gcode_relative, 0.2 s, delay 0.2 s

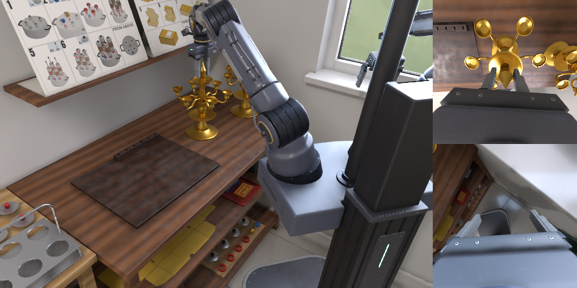R 307 -271 304, 25 -5 -97, -17 -99 0, 110. L 591 310 277, 0 0 -100, 53 -85 0, 37. Base. Camera -704 604 799, 81 -23 -54, -25 -97 3

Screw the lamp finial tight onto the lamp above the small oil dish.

T2 G91 G1 X0.0 Y0.0 Z0.0 A0.0 B0.0 C24.4 S37.2
